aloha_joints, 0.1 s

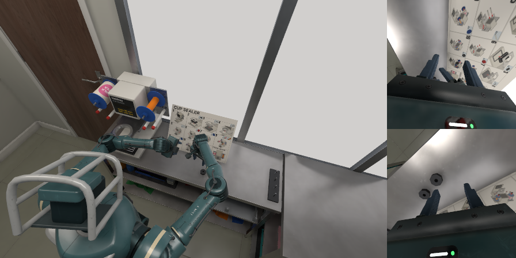R joints 95 18 -108 63 -79 78 -126, 581 -125 66, 0 -1 -100, 19 98 -1, 56. L joints 76 17 -72 98 44 -91 -20, 549 8 149, 58 -6 -81, 81 -2 59, 56. Torso joints 340. Base. Camera 21 -355 1077, 58 29 -76, 47 -88 3
[1.318, 0.295, -1.264, 1.710, 0.767, -1.591, -0.347, 0.51, 1.652, 0.317, -1.877, 1.092, -1.376, 1.362, -2.206, 0.51, 0.340, 0.000, 0.000, 0.000]

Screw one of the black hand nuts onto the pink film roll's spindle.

[1.318, 0.299, -1.263, 1.715, 0.766, -1.591, -0.346, 0.51, 1.653, 0.316, -1.877, 1.094, -1.376, 1.363, -2.203, 0.51, 0.340, 0.020, -0.021, -0.105]
